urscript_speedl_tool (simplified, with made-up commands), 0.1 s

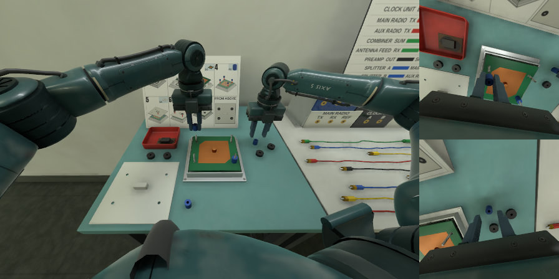R 185 338 410, 0 100 0, 100 0 1, 36. L -49 283 381, 0 100 0, 100 0 1, 17. Base. Head -16 42. Camera 1194, 0 67 74, 100 0 0

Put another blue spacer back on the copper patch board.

right: speedl(in_tool([-0.002, 0.000, 0.101, 0.00, 0.00, 0.00]), a=5)
right: rq_move(171)
left: speedl(in_tool([0.002, 0.005, 0.072, 0.00, 0.00, 0.00]), a=5)
left: rq_move(225)
set_base([0.000, 0.000, 0.00])
set_head([0.00, 0.00])
